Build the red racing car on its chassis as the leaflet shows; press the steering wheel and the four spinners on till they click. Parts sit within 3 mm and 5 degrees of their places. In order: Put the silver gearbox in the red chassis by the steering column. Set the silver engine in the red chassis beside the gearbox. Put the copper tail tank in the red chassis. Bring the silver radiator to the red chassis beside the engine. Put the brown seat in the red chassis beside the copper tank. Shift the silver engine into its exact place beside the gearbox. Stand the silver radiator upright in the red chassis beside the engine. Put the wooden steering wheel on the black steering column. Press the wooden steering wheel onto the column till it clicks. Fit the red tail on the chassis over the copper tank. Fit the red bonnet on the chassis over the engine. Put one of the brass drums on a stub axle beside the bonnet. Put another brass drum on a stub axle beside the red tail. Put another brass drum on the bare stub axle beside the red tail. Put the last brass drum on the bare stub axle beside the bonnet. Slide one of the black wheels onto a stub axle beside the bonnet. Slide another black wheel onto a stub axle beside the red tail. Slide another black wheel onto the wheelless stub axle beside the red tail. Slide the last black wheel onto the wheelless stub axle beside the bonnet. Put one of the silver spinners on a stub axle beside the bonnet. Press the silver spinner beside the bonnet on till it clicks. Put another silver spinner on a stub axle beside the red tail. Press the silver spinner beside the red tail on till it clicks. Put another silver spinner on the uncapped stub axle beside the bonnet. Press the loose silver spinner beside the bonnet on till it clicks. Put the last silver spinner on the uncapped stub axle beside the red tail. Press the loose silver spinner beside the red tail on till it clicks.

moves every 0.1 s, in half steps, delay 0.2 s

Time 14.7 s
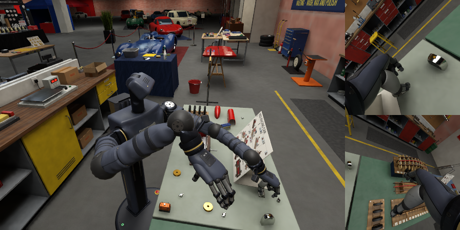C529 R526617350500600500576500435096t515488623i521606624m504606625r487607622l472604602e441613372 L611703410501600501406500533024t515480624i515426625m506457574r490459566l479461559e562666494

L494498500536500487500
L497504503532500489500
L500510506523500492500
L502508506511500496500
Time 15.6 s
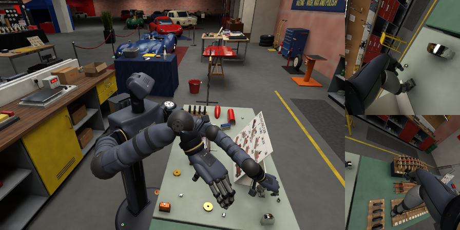C529 R526617350500600500576500435096t515488623i521606624m504606625r487607622l472604602e441613372 L611703412512594532406500534024t515480624i515426625m506457574r490459566l479461559e555661482

L504494518502492499500
L508488535502486499500
L510496539500486500500
L508510535500488500500
L506510521
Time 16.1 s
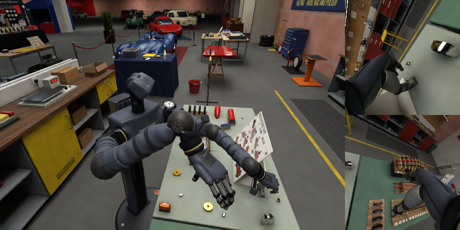C529 R526617350500600500576500435096t515488623i521606624m504606625r487607622l472604602e441613372 L612702416510594533404500529024t515480624i515426625m506457574r490459566l479461559e557660484

L502504506500498500500
hold
hold
hold
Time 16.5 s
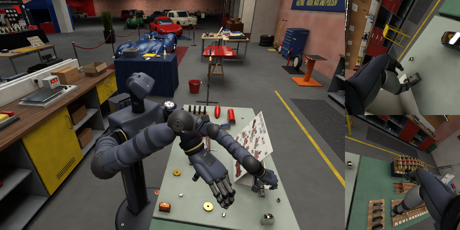C529 R526617350500600500576500435096t515488623i521606624m504606625r487607622l472604602e441613372 L613704420508594533403500524024t515480624i515426625m506457574r490459566l479461559e559662487

hold
L501520508
L504542516e507516519
L504548518
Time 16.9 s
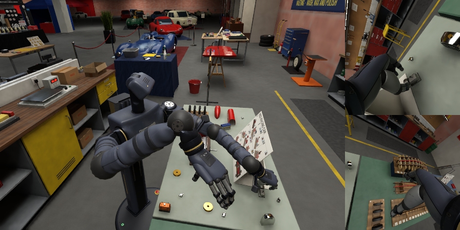C529 R526617350500600500576500435096t515488623i521606624m504606625r487607622l472604602e441613372 L613704420508594533403500524024t515480624i515426625m506457574r490459566l479461559e559662487

L505540515
L502534512
L501524508500502500500
L500512506
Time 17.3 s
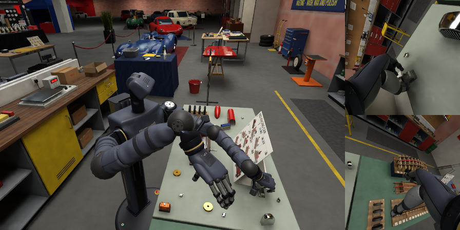C529 R526617350500600500576500435096t515488623i521606624m504606625r487607622l472604602e441613372 L614714424508594533403500524024t515480624i515426625m506457574r490459566l479461559e560666490

hold
hold
hold
hold
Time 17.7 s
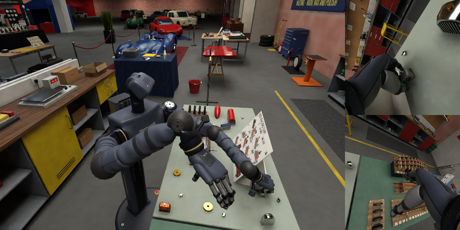C529 R526617350500600500576500435096t515488623i521606624m504606625r487607622l472604602e441613372 L614716425509594533403500525024t515480624i515426625m506457574r490459566l479461559e560668492

hold
L499498498
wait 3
Lt500494500i500504500
hold
hold
Lt500495500i500504500
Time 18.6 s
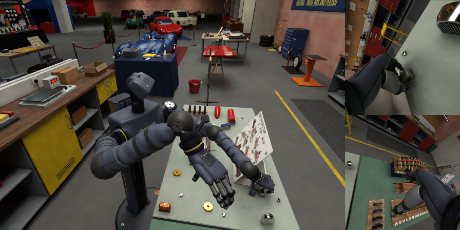C529 R526617350500600500576500435096t515488623i521606624m504606625r487607622l472604602e441613372 L614716425509594533403500525023t515480624i515427625m506457574r490459566l479461559e560668492

hold
Lt500496500i500504500
Lt500496500i500504500
Lt500496500i500504500
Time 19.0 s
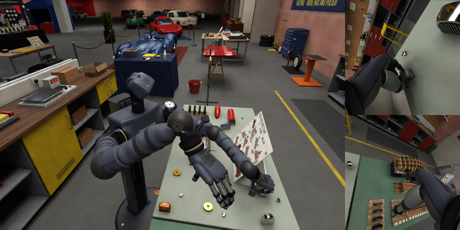C529 R526617350500600500576500435096t515488623i521606624m504606625r487607622l472604602e441613372 L614716425509594533403500525014t515473625i515431625m506457574r490459566l479461559e560668492

Lt499498500i500504500
Lt500497499i500502499
Lt500492497i501507498m500500498r500500498l500500499
Lt501486496i502512497m500500497r500500497l500500497
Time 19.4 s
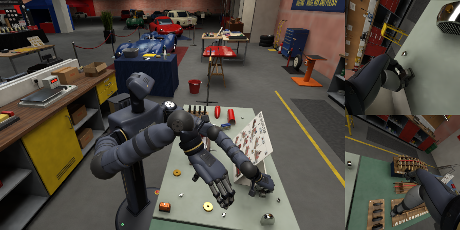C529 R526617350500600500576500435096t515488623i521606624m504606625r487607622l472604602e441613372 L614716425509594533403500525010t515471625i515434626m506457574r490459566l479461559e560668492

Lt501486496i502513497l501500497
L500500500i502513496m500500497r500500497
Lm500500497r500500497l501499498
Li502513496m500500497l500500498
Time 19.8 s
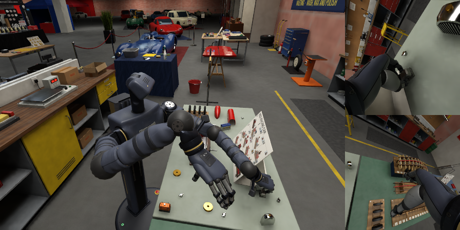C529 R526617350500600500576500435096t515488623i521606624m504606625r487607622l472604602e441613372 L614716425509594533403500525008t515469624i515435625m506457571r490460563l479461557e560668492

Lm500500497r500500497l500500498
L497484499m500500497l500500498
L492458496500504500500
L474436488501516497500m500500497r500499497l500499498
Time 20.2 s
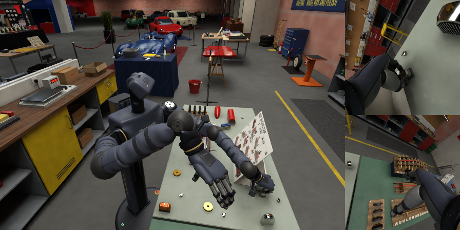C529 R526617350500600500576500435096t515488623i521606624m504606625r487607622l472604602e441613372 L614716425509594534403500525008t515469624i516435625m507456568r490460560l479460554e560668492

L446426475502534495500
L423432470504546494500
L410450475504552494500m500499498r499499499l500499499e516488528
L406466491505552496500e519492540
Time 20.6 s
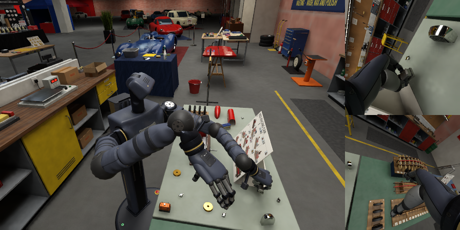C529 R526617350500600500576500435096t515488623i521606624m504606625r487607622l472604602e441613372 L606702421517593532409503542008t515469624i516435625m507456565r490459557l479459552e562665495

L403474520508552499500e521494552
L420478556511542502500t502486496m500499499r500498499
L448480591510524505500
L472478612507506508500
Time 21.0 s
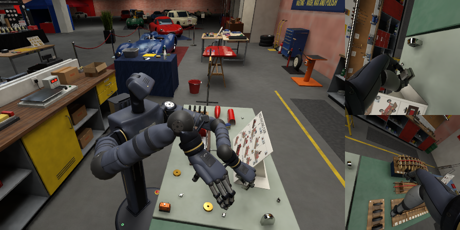C529 R526617349500600500576500435096t515488623i521606624m504606625r487607622l472604602e441613372 L586694421532591527432502574008t515469624i516435625m507455563r490458556l478458551e566663504

L489474619503494509500
L493468617494486508500
L491464618487482507500e501482608
L491470593489484506500
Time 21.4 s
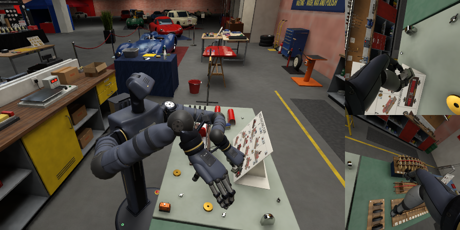C529 R526617350500600500576500435096t515488623i521606624m504606625r487607622l472604602e441613372 L580689445529591528435497576009t516469624i516435625m507455562r490457556l478458551e570662524

L495486544495490504500
hold
hold
hold
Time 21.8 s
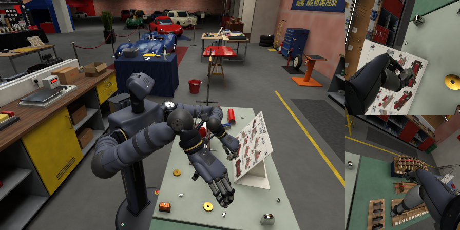C529 R526617350500600500576500435096t515488623i521606624m504606625r487607622l472604602e441613372 L578684461524594524429501570009t516469624i516435625m507455562r490457556l478458551e570660541

hold
L499498503
L499498503
L501498502
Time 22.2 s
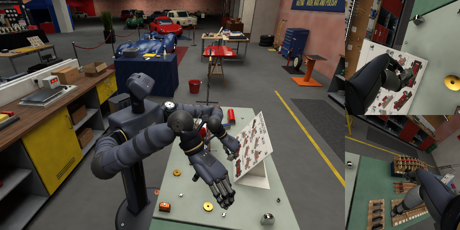C529 R526617350500600500576500435096t515488623i521606624m504606625r487607622l472604602e441613372 L579684461524594525428500570009t516469624i516435625m507455562r490457556l478458551e570660541

hold
hold
hold
R500496500e499496498 L500496500e500498500
R500486500e499484498 L500486500e500486500
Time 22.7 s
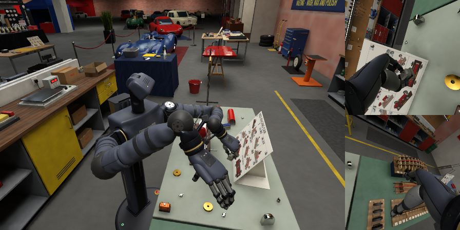C529 R526617350500600500576500435096t515488623i521606624m504606625r487607622l472604602e441613372 L579684461524594525428500570009t516469624i516435625m507455562r490457556l478458551e570660541

R498470501e498470501 L498472501e500470500
R498456501e501460502 L498458501e500462500
R498446501e504452505 L498446501e501456497
R501452502e503456503 L500452500e500456500
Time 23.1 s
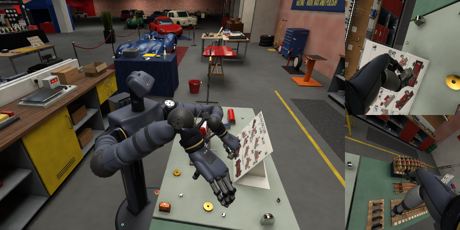C529 R526614350500600500576500435096t515488623i521606624m504606625r487607622l472604602e441610372 L579681461524594525428500570009t516469624i516435625m507455562r490457556l478458551e570656541

R501460502e500460500 L500458500e500458500
R500462500e499460498 L500460500e500460500
R499460498e499460498 L500458500e500460500
R500458500e500458500 L498456501e500458500
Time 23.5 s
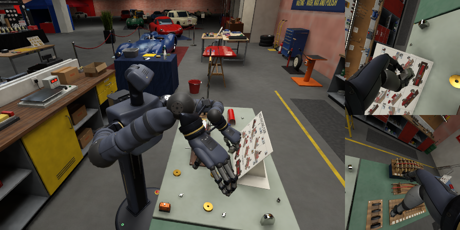C529 R526603350500600500576500435096t515488623i521606624m504606625r487607622l472604602e441600373 L579670461524594525428500570009t516469624i516435625m507455562r490457556l478458551e570647541

R498456501e500458500 L498456501e500456500
R498460501e497460499 L500460500e501458502
R500472500e496466495 L500470500e499464503
R500486500e496480495 L500486500e499478503
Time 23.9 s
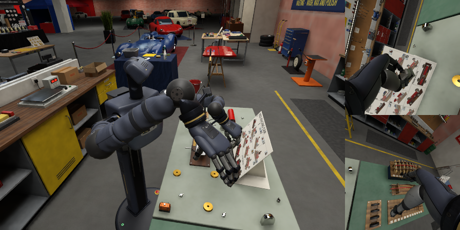C529 R526593350500600500576500435096t515488623i521606624m504606625r487607622l472604602e441590373 L579661461524594525428500570009t516469624i516435625m507455562r490457556l478458551e570637541

R500496500
hold
hold
L500496500
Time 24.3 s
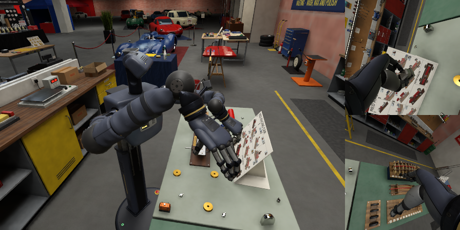C529 R526590350500600500576500435096t515488623i521606624m504606625r487607622l472604602e440586372 L579657461524594525428500570009t516469624i516435625m507455562r490457556l478458551e570632542

hold
L492504513500510500500
L482514534500524500500
L475520549500538500500
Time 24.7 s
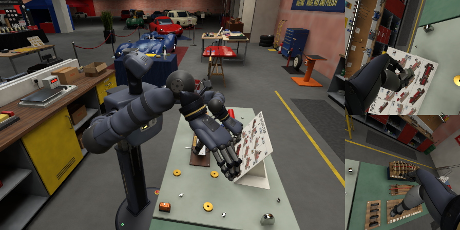C529 R526590350500600500576500435096t515488623i521606624m504606625r487607622l472604602e441586372 L579657461524594525428500570009t516469624i516435625m507455562r490457556l478458551e570632541

L474522558498548501500
L475522560498552501500
L478522557500554500500
L478520552500556500500
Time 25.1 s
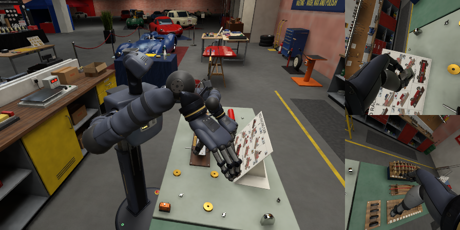C529 R526590350500600500576500435096t515488623i521606624m504606625r487607622l472604602e441586372 L574661470530594518449500586009t516469624i516435625m507455562r490457556l478458551e565631560

L478520550501558502500
L478520550501558502500
L477520553499556503500
L476518551498556501500
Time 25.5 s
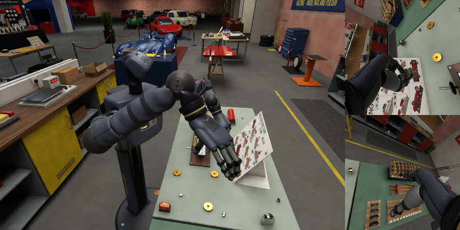C529 R526590350500600500576500435096t515488623i521606624m504606625r487607622l472604602e441586372 L570666482535594504489499599009t516469624i516435625m507455562r490457556l478458551e551623583

L475518549498556501500
L477518549501556502500
L478518546499556503500e469490522
L478518546499556503500
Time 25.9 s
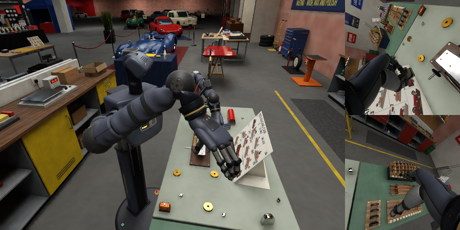C529 R526589350500600500576500435096t515488623i521606624m504606625r487607622l472604602e441586372 L563671494532594488537499593009t516469624i516435625m507455562r490457556l478458551e536612596

L481518547500556500500
L481520547500558500500
L481520547501558502500
L481520547501556502500
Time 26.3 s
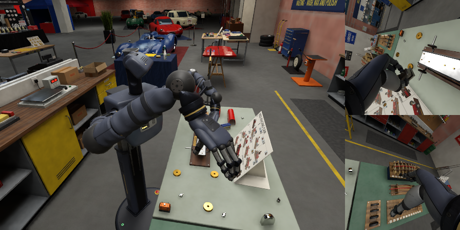C529 R526590350500600500576500435096t515488623i521606624m504606625r487607622l472604602e441586372 L559674502526594476568500573009t516469624i516435625m507455562r490457556l478458551e533611599

L479524548501556502500
L478526550503556501500
L478528552503558501500
L478534552503556501500
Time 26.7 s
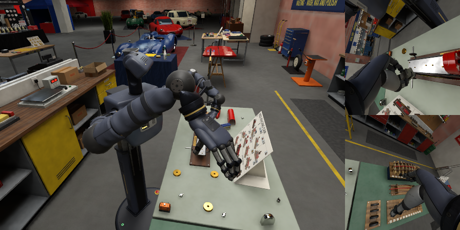C529 R526590350500600500576500435096t515488623i521606624m504606625r487607622l472604602e441586372 L554679512513594467592500538009t516469624i516435625m507455562r490457556l478458551e533612599

L478540552502554499500
L481548541500544500500
L488552526503530501500
L496538512503516501500
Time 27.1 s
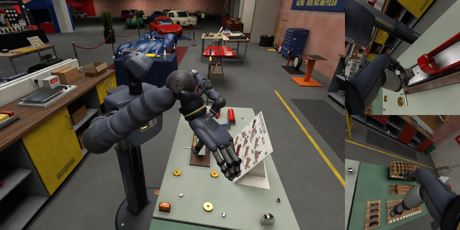C529 R526590350500600500576500435096t515488623i521606624m504606625r487607622l472604602e441586372 L548686524499594465600500497009t516469624i516435625m507455562r490457556l478458551e535612597

hold
L498502501500502500500
hold
hold
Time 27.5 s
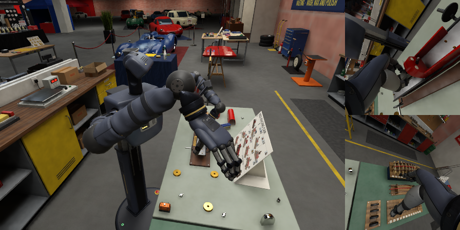C529 R526590350500600500576500435096t515488623i521606624m504606625r487607622l472604602e441586372 L547694527493594466598501482009t516469624i516435625m507455562r490457556l478458551e538614596

L499506498
L498516494497502499500
L498520494
L497516497
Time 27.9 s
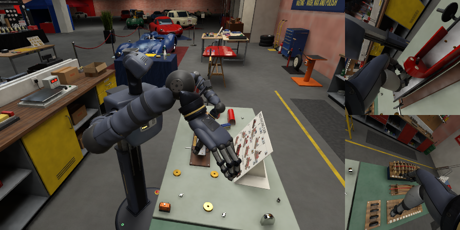C529 R526589350500600500576500435096t515488623i521606624m504606625r487607622l472604602e441586372 L546695527493594466598500482009t516469624i516435625m507455562r490457556l478458551e538615595

L498512501
L500510500
L500510500
L500508500
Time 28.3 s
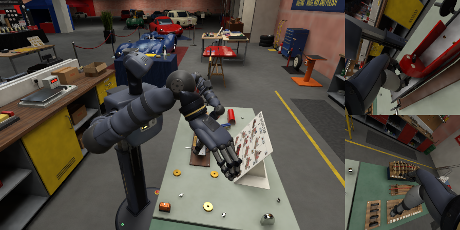C529 R526590350500600500576500435096t515488623i521606624m504606625r487607622l472604602e441586372 L546699527493593465598500481009t516469624i516435625m507455562r490457556l478458551e539616595

L500506500
hold
hold
Lt501491498i501508498
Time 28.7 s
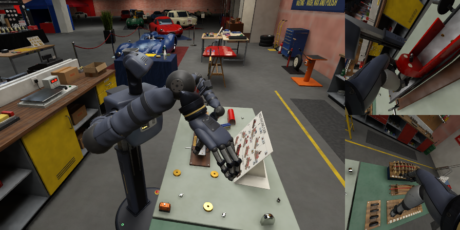C529 R526589350500600500576500435096t515488623i521606624m504606625r487607622l472604602e441586372 L546701526493593465598500481009t516469624i516435625m507455562r490457556l478458551e540616594

Lt500498500i500502500
Lt500501500i500499500
Lt500502500i500498500
Lt500503500i500497500
Lt500504500i500496500
Lt500504500i500497500m500500501
Lt500504500m500501505r500500503l500502504
Lm500501506r500501504l500501503
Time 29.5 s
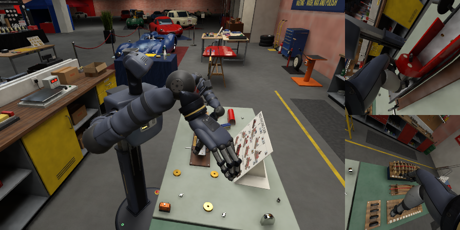C529 R526590350500600500576500435096t515488623i521606624m504606625r487607622l472604602e441586372 L546701526493593465598500481016t516474625i515431625m507455562r490457556l478458551e540616594

Lm500500506r500503507l501503504
L500496500m500500506r500502504l501501504
L500488500m500501505l501501504
L500478500m500500502r500500502
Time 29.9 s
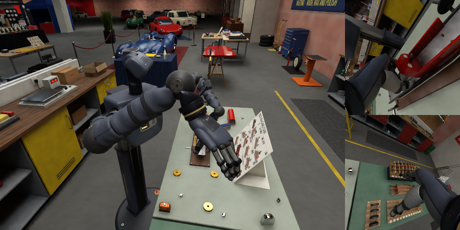C529 R526590350500600500576500435096t515488623i521606624m504606625r487607622l472604602e441586372 L546701526493593465598500481019t516477624i515430625m507455569r490459561l478461555e540616594

L500468500m500500502r500500502
L500458500t499501500r500500502l500500501
L498444501r500500502l500500501
L497442499
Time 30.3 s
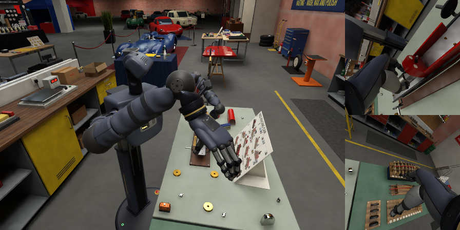C529 R526590350500600500576500435096t515488623i521606624m504606625r487607622l472604602e441586372 L546695527493593465598500481019t516477624i516430625m507456573r490459564l479461559e539615595

L500466500
L500490500r500501501
hold
hold
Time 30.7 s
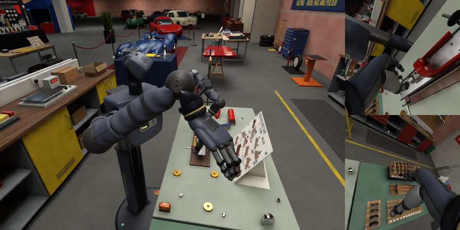C529 R526589350500600500576500435096t515488623i521606624m504606625r487607622l472604602e441586372 L546686527494593465598499481019t515477624i516430625m507456574r490459565l478461559e535612597

hold
hold
L499500498
hold
L501502497
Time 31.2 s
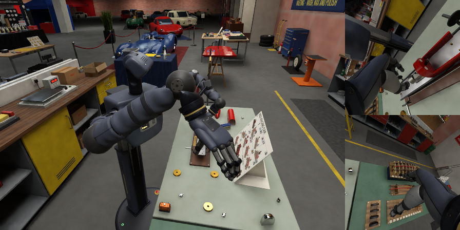C529 R526590350500600500576500435096t515488623i521606624m504606625r487607622l472604602e441586372 L546686527493593465598500481019t515477624i516430625m507456574r490460566l478461559e535612597

hold
hold
L527500499502488499500t500502500i499498500
L557504499504474501500t500506500i499493500
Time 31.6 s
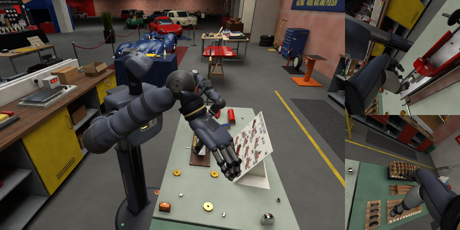C529 R526590350500600500576500435096t515488623i521606624m504606625r487607622l472604602e441586372 L546686526493593465598500481019t515477624i516430625m507456574r490460566l478461559e536613597

L577506500506460500500
L587508505508452499500i500496500
L583508517509448501500
L574508529509446501500
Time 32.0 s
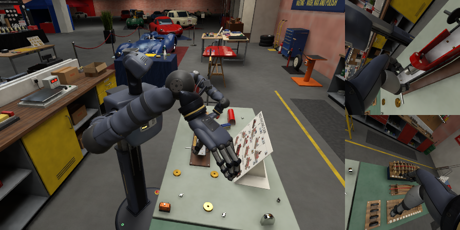C529 R526590350500600500576500435096t515488623i521606624m504606625r487607622l472604602e441586372 L557687526500595467600500499026t515482625i515424625m507456574r490460566l478461559e538614596

L568508535509446501500
L561508540510448503500
L558508543510446503500
L557510546508446504500
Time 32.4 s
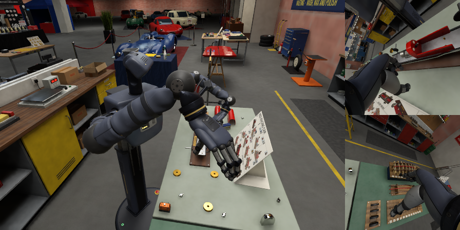C529 R526590350500600500576500435096t515488623i521606624m504606625r487607622l472604602e441586372 L575689532510597476592501539028t515483624i515423625m507456574r490460566l478461559e538614595

L551510548506446506500
L549508548506446506500
L550506550506448506500e494506506
L549506553505448509500e495508504
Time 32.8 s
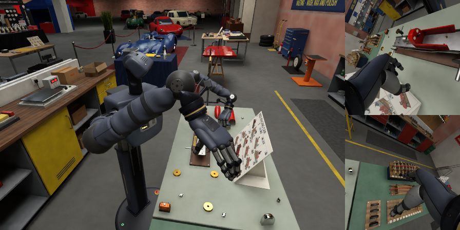C529 R526590350500600500576500435096t515488623i521606624m504606625r487607622l472604602e441586372 L587691542513598487568501573028t515483624i515423625m507456574r490460566l478461559e537613596

L547506555505446507500e500496500
L544506563505446509500e496494501
L538500569503446508500
L529496575501448508500
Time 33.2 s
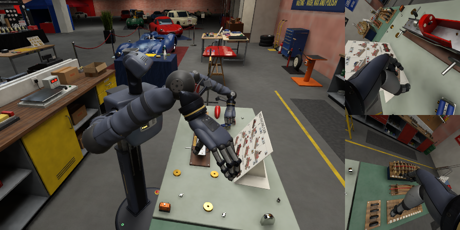C529 R526590350500600500576500435096t515488623i521606624m504606625r487607622l472604602e441586372 L598693555510599496533501594028t515483624i515423625m507456574r490460566l478461559e536613597

L513494584501448508500
L501498587500450506500
L495518568500462506500e481498511
L494536543499474504500e490516508
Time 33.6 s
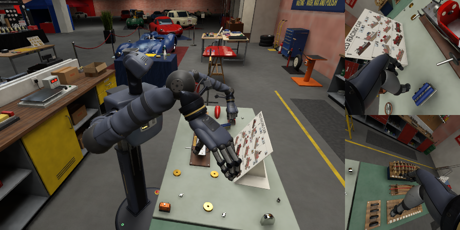C529 R526590350500600500576500435096t515488623i521606624m504606625r487607622l472604602e441586372 L604692574503600500488500599028t515483624i515423625m507456574r490460566l478461559e532610599

L498530518499486503500e495516504
hold
hold
L500498500
